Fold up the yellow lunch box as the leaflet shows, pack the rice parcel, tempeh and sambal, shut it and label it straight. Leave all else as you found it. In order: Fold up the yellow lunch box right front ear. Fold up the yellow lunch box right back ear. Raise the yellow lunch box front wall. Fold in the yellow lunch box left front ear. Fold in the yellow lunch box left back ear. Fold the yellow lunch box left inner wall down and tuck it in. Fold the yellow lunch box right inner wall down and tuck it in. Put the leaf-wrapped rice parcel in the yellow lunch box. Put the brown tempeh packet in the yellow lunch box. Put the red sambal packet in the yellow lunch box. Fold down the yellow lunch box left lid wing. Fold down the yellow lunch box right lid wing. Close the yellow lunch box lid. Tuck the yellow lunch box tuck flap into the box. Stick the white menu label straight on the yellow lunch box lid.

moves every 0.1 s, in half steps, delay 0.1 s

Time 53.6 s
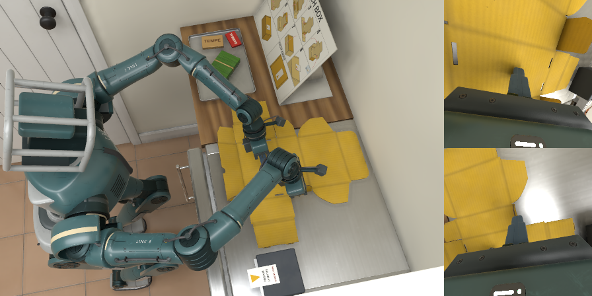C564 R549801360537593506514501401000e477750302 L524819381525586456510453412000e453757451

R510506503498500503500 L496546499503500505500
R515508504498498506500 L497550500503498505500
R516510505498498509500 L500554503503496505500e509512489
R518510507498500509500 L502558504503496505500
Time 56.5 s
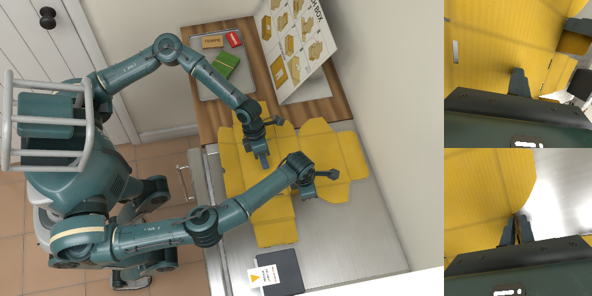C564 R556818363526597503516499401012e481764319 L524819381526586456513452413000e452756451

hold
R507506501500500500497
R507508501499500502500
R508508493499502502497
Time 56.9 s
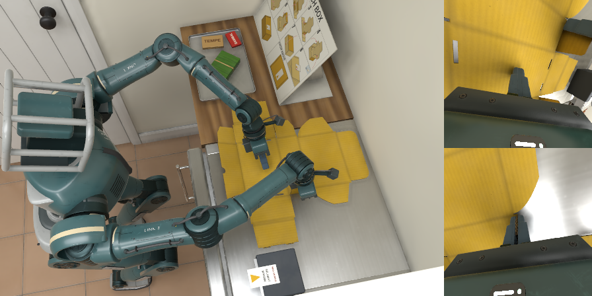C564 R556818364526597504516500401003e481764318 L524819381526586456513452413000e452756451

hold
hold
R508506493499500502506
hold
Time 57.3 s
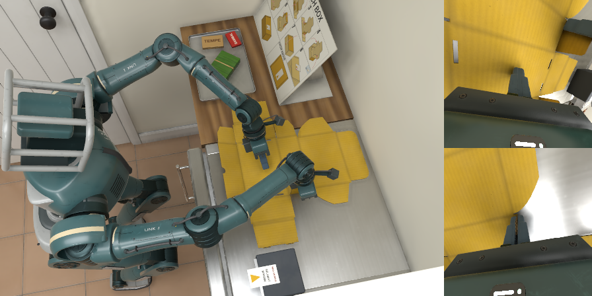C564 R556818364526597504516500401002e481764318 L524819381526586456513452413000e452756451

hold
R509508495
hold
hold
hold
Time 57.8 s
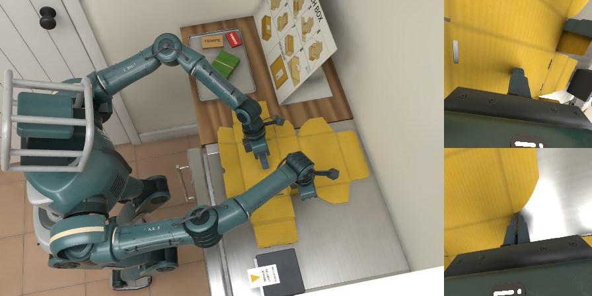C564 R556818364525597505516500401002e481765318 L524819381526586456513452413000e452756451

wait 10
R507502495
R499494494
R489480491
R476468491
R463464491499500504500e491454460
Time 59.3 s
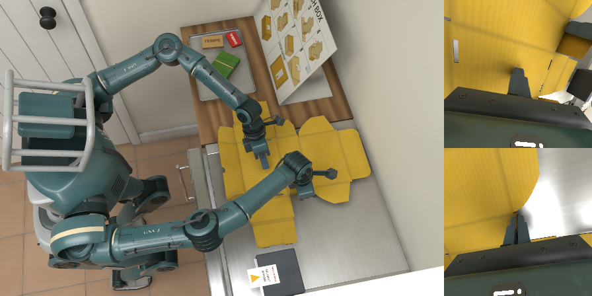C564 R554816363527596504515500401003e481762315 L524819381526586456513452413000e452756451

R453466491
R445474492
R441488494499496504500
R438500494498496503500
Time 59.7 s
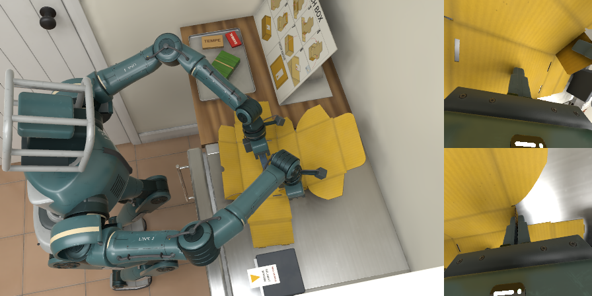C564 R545809361528596504513501401003e479754305 L524819381526586456513452413000e452756451

R443514495498496503500
R448524497498496503500
R454532497499496502500
R467530499
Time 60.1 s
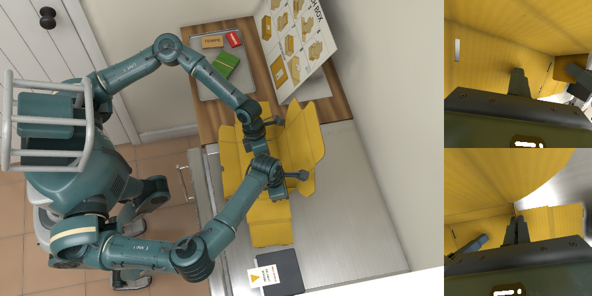C564 R534810359532595505515500401003e475749294 L524819381526586456513452413000e452756451

R482524501
hold
hold
hold
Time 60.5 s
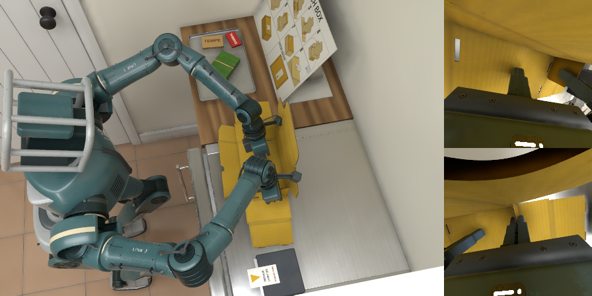C564 R531811359532595505515500401002e475749293 L524819381526586456513452413000e452756451

R499524502501502493500
R498532499502506481500
R500544497502506478500e495494491
R497556498502506481500
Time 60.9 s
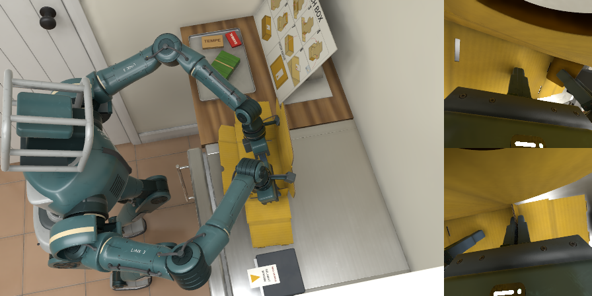C564 R531812359545589505512500401003e474747291 L524819381527586456513452413000e452756451

R497566498502504484500
R498570496502502488500
R500572497501500493500
R504566498502500494500
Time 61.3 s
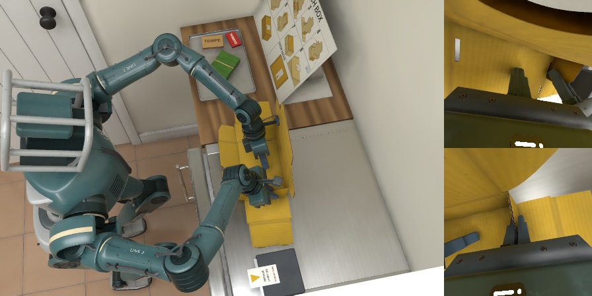C564 R530818359557582506510500401003e474747290 L524819381527586456513452413000e452756451

R504556498
R504556498500500503500
hold
hold
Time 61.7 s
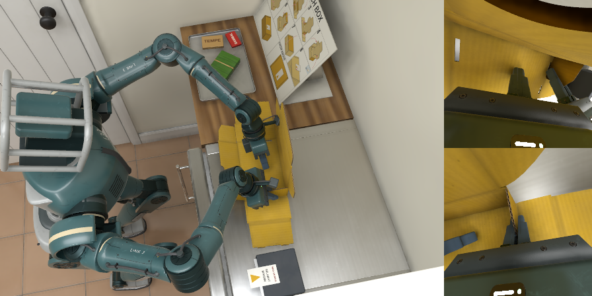C564 R530818359560580506510500400003e474748290 L524819381527586456513452413000e453756451

R502558497498500516490 L500544503507502508500
R501558496495500529500 L499526504507506508500
R496560492492502545500 L498506503506508505500
R492560491490502554500 L492484501505508504500
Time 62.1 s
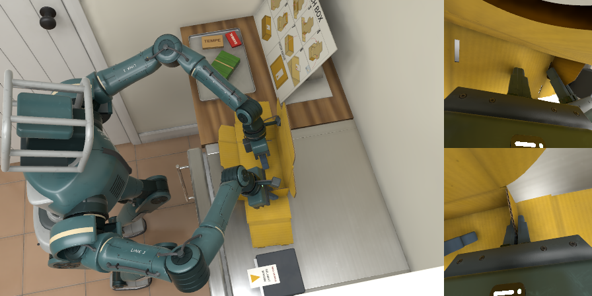C564 R530818359554584505510500401003e474747290 L524818381525587457511453412000e453757450

R492560491490500551500 L463474499e483466515
R492560491489500543500 L439468493e469450529
R492558491492500529500 L421472493e461446536
L415472491499502502500e458448533
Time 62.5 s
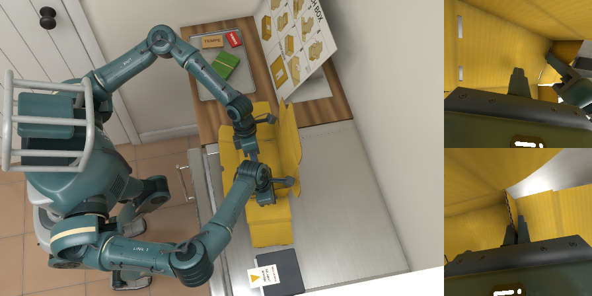C564 R529819359533594503510500400003e475750293 L511811381523588458509455411000e447748456

L413474487e458452528
L413478481496500502500e459456523
L417492470492500501500e466466517
L423506459487500500500e477474507
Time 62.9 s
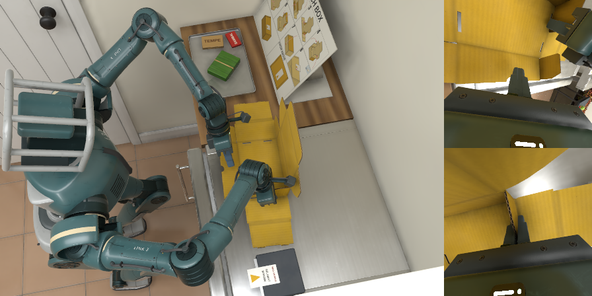C564 R529819359532595503510499400002e476750293 L491806377524586455509452413000e438738461

L439526454483500499500e491484495
L458540456481500498500
L480546464483498496500
L497544475488498496500
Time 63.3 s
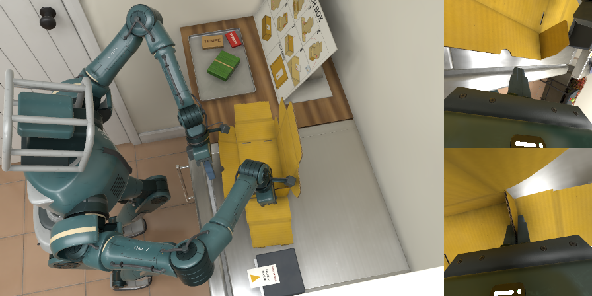C564 R529819359532595503510499400002e476750293 L481813368526579445508441420000e438735458

L504528488494500498500
L505512497497500500500
hold
hold
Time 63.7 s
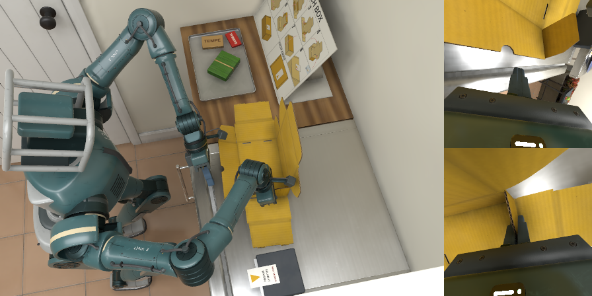C564 R529819359532595503510500400002e476750293 L481816366528577442508438422000e439734456

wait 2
L507504501
L510506500
L508508499
hold
L506504499
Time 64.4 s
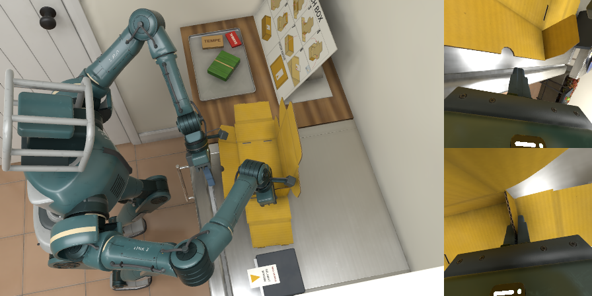C564 R529819359532595503510500400002e476750293 L481817366528577442508438422000e439735455

hold
L507504501
L522502502
L539500503500500503500
L549492503
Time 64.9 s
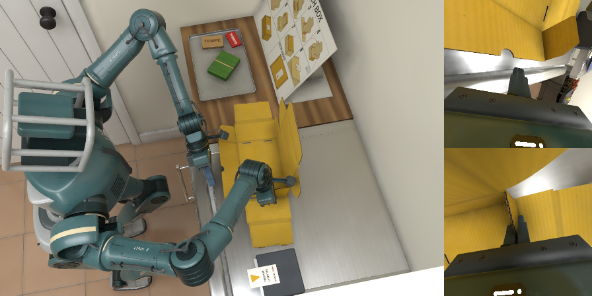C564 R529819359532595503510500400002e476750293 L483816366528577442508439422000e440736456

L553482504
L552474503500502503500
L554474502499502504500
L550480501499502504500
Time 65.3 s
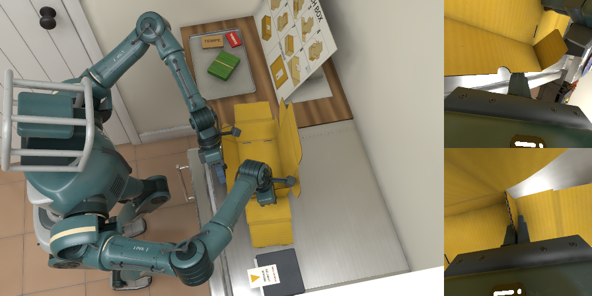C564 R529819359532595503510500400002e476750293 L492812367526577442508439421000e443744460

L546486501499502504500
L543492501499504504500
L540494501499504504500
L528496500499502504500
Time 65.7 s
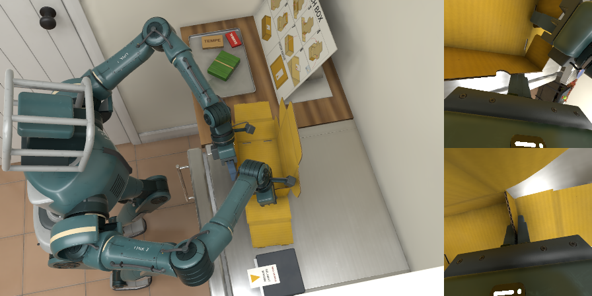C564 R529819359532595503510500400002e476750293 L500808367521578441508438422000e446750459

hold
hold
hold
R499556492495500503500 L506504499
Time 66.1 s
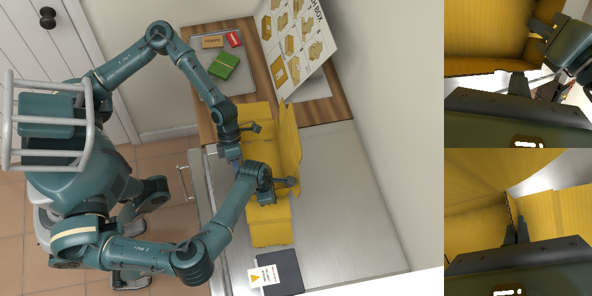C564 R529819359532595503510500400002e476750293 L502807367519578440508438422000e447752459

R502554491495500493500 L501504498
R506554492496498479500 Le496488499
R509552492498498468500
R512552494500500462500 L506504499
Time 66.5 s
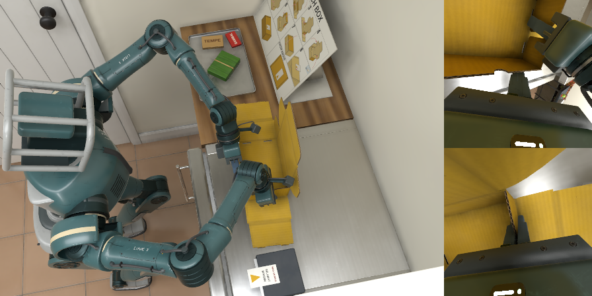C564 R529819359538592503511499401003e475749292 L502807367519578440508438422000e447750458

R515552494500500462500e499498502 L503506502
R509554495498500470500 L488504516506500499500
L473504534514500501500
L470508566529500505500
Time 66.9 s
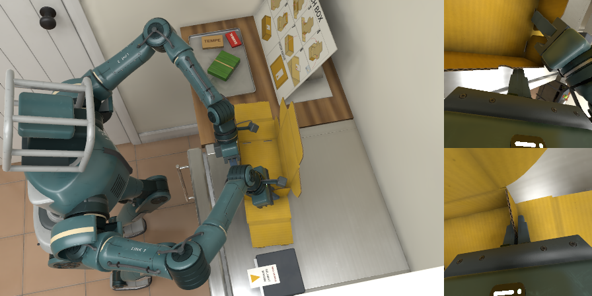C564 R531818359551586506511500401003e473746291 L498807370520581444508442419000e444748460

L476516601541502510500e469458513
L481518617547502512500
L485518618547502512500
L496522612543502511500
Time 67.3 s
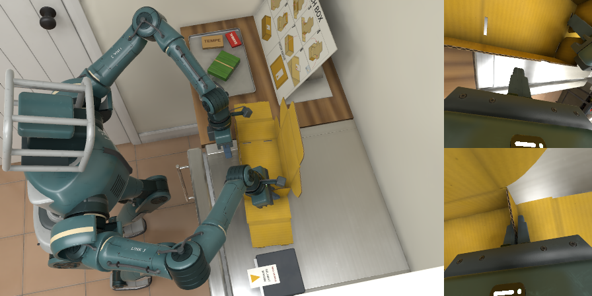C564 R531818359552585506511500401002e473746291 L493810393514595472510471405000e438740464

L507524603535502510500e492492504
L511524586527500511500e497496500
L511518563518500507500e498498499
L508512535510500503500
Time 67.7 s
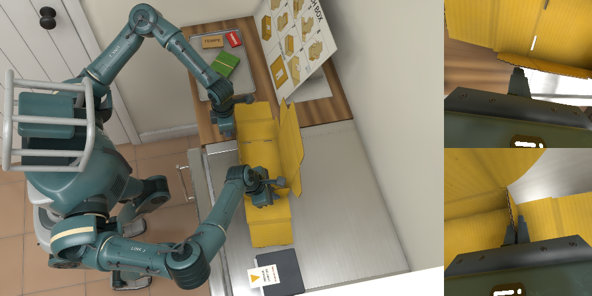C564 R531818359552585505511500401002e473746291 L494813410508599490511490401000e437740464

hold
hold
hold
hold
L526510506
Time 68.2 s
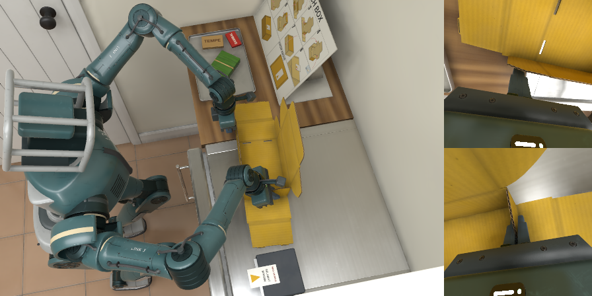C564 R531818359552585505511500401002e473746291 L495814413508599494511493401000e437739464

L551516510499502502500
L571520495492502501500
L575518473486500499500
L560514448481500498500
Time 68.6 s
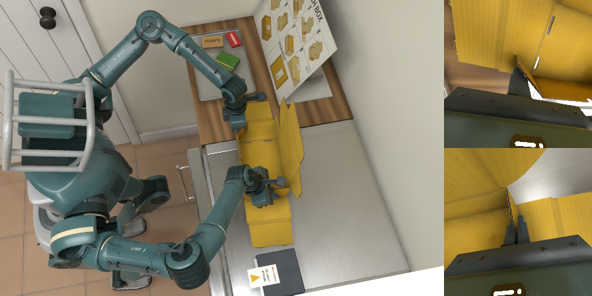C564 R531818359552585505511499401002e473746291 L507817411508599488510487401000e443746460

L535510431481500498500e527520473
L510506433484500498500e512504482
L491504441486500499500
L477504459490500500500
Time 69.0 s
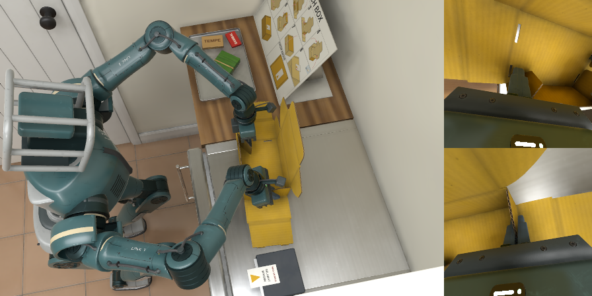C564 R531818359552585505511499401002e473746291 L509817398509597476509475404000e447749456

L477504471
L487504484497500500500
L498504496
L513502510502500501500
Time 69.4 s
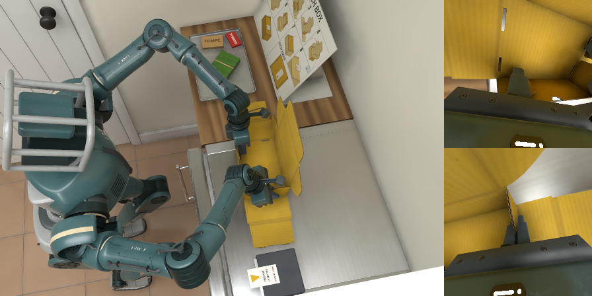C564 R531818359552585506512499401002e473746291 L506818395509596473510472404000e446748457

L527498527504500501500
L530490555512500502500
L526482577520500501500e490482503
L522480581517496491500e478476518
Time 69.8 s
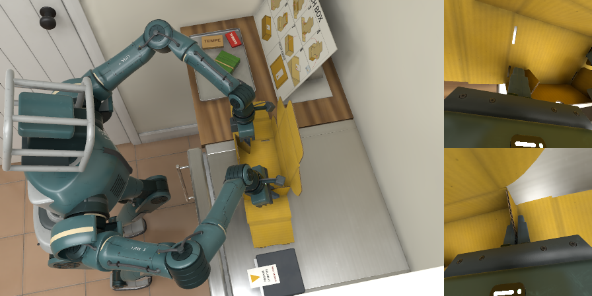C564 R531818359552585506512499401002e473746292 L510816403509597479510478403000e446749458

L524484576508494481500e466482539
L534492566499494469500e463494550
L549496557494492462500e464502548
L556500552491492460500e468508543
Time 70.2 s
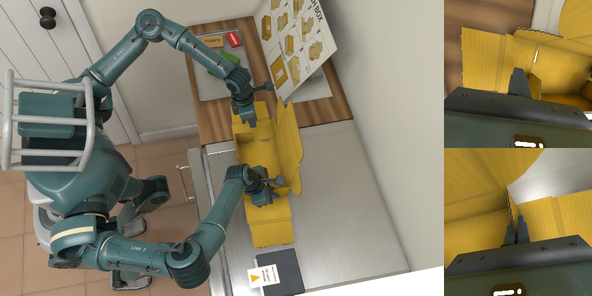C564 R531818359553585506512499401002e473746291 L517812419530594483510479403000e438746467

L559502547491492460500
L575506531489490463500
L586512515486490466500
L582514504488490470500
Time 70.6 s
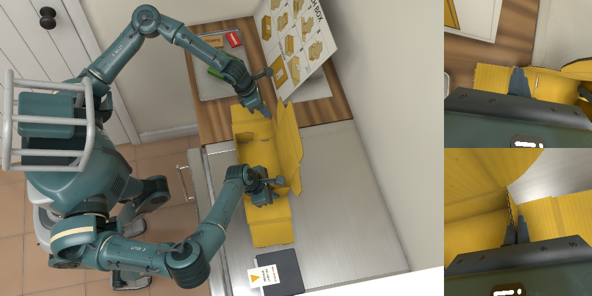C564 R531818359553585506512499401002e473746291 L532812426557580478510468406000e437751472

L564512500492492478500e520516485
L537510499496496489500
L516506500
hold
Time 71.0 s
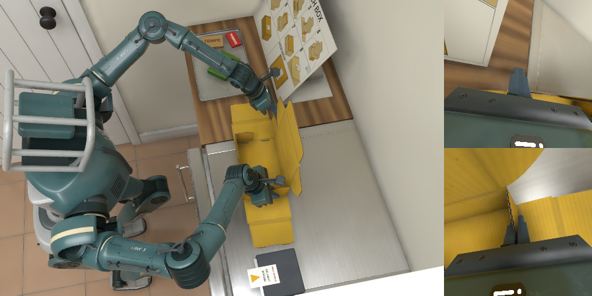C564 R531818359553585506512499401002e473746291 L540813427565572478509463408000e440753470

hold
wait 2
L495506481494496501500e499498502
L482506465492494501500e496498505
L462508462493498505500
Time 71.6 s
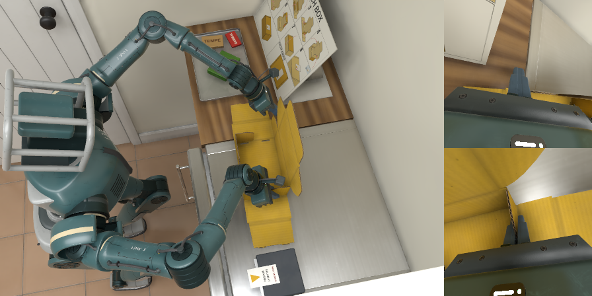C564 R531818359553585506511499401002e473746291 L539813424566572477511461409000e440753470

L446510472496502512500
L438512469498506519500
L442510457498510522500
L461510443500510523500e511490483
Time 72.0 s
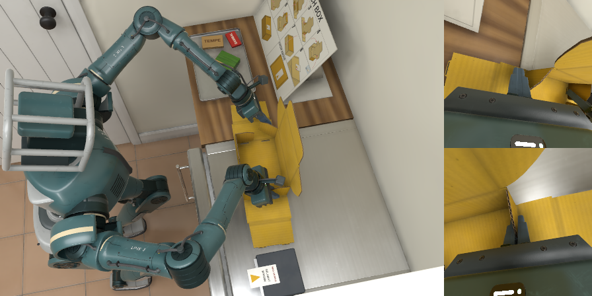C564 R531818359553585506512499401002e473746291 L525814416557578473512460409000e436751473

L480512433501510521500e529492464
L504512431502508517500
L522512443502504514500
L532510459
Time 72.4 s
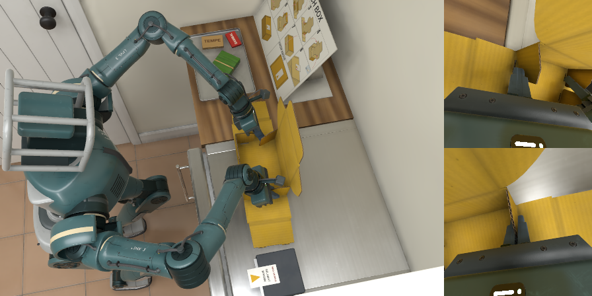C564 R531818359553585506511499401002e473746292 L523815404546584471512462408000e441750467

L536506470
L538504481
L533504488
L522504495
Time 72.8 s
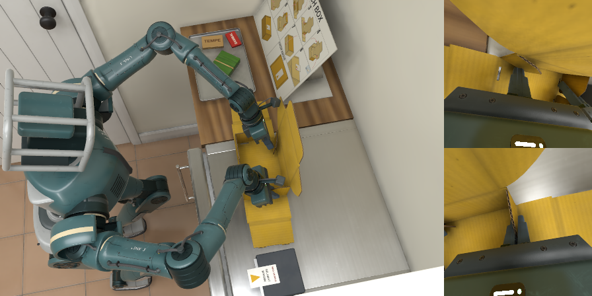C564 R531818359553585506511499401002e473746292 L530816398544585471513462408000e448753458

L510504500502502501500
L490502513503502505500
L470498525507502511500e481480518
L459490549515504517500e478472518
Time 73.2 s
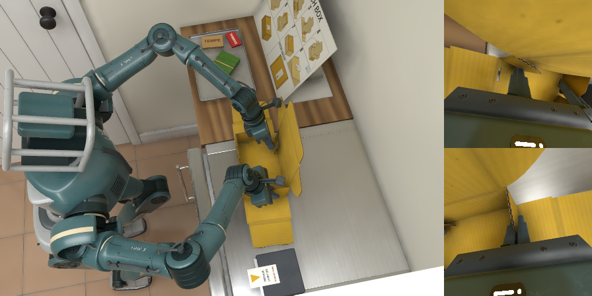C564 R531818359553585505511499401002e473746291 L527815400540588473513465407000e447752459

L461482571523506526500
L472482590525506530500
L482488596520504529500
L480502599517502524500e489498517
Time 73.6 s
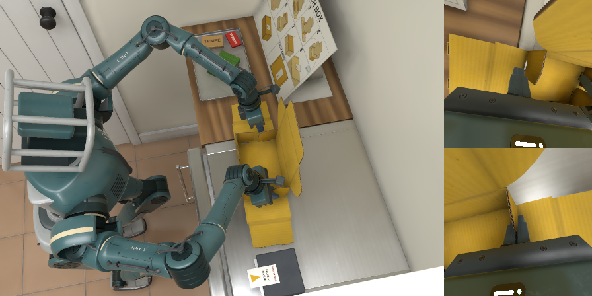C564 R531818359553585505511499401002e473746291 L520811417522597486514483402000e444749462

L473514598514502521500e482500526
L470518599512502517500e478504531
L468520598512502517500e478506531
L474516581510502516500e484506523
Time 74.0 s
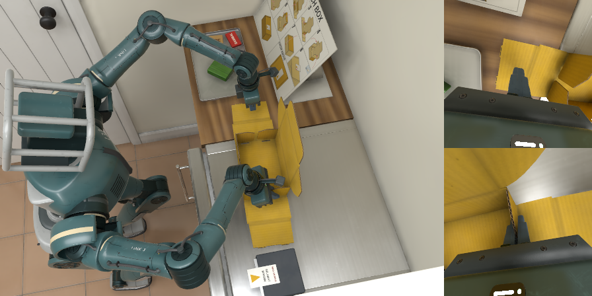C564 R531818359553585505511499401002e473746291 L514813436511599494514492401000e441749467

L481514562508500512500e489506517
L493512535e494502508
L501506511
hold
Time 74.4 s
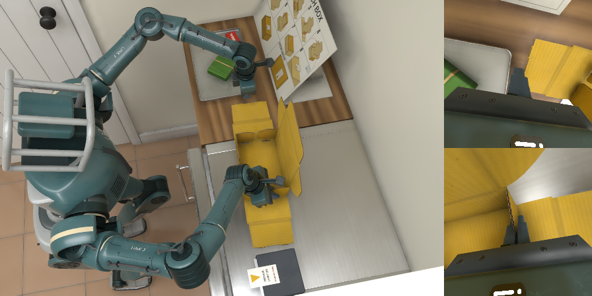C564 R531818359553585505511499401002e473746291 L510815447504600498514498401000e438750471

hold
hold
hold
L507516498500500503500
L508528496500502503500
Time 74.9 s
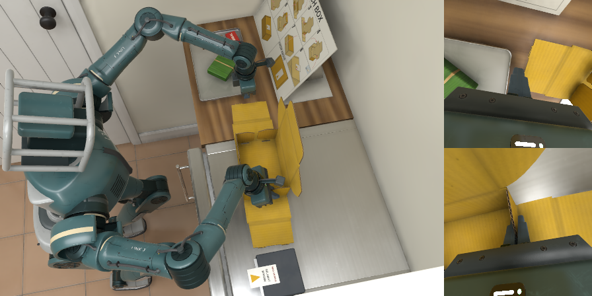C564 R531818359553585506511499401002e473746291 L510816447504600499514498401000e438751470

L508534496
L509532495499502502500
L508524486
L509514479
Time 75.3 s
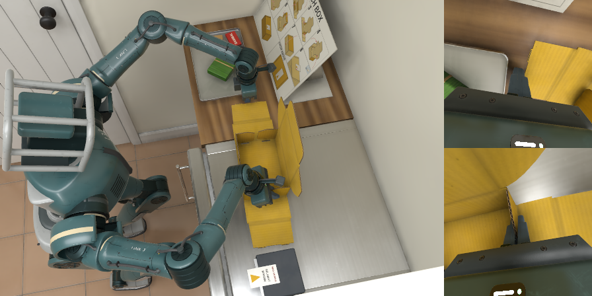C564 R531818359553585505511499401002e473746291 L511820446503600499512499401000e440753470

L509512476497500500500
R499558492495502496500 L508506483493500499500
L507492485484502498500
L508476483474502497500
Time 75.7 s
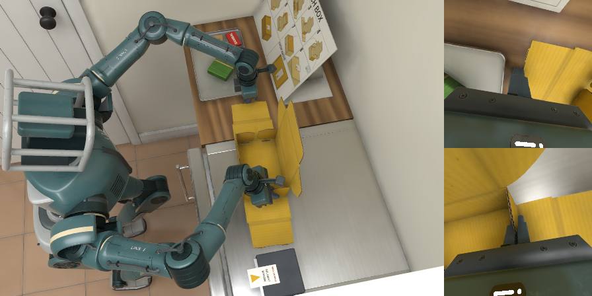C564 R531818359553585505511499401002e473746291 L511820445503600497513497401000e440753469

L507466478461500494500
L508470471451500494500
L509472463447500493500e479524529
L509472453447500493500
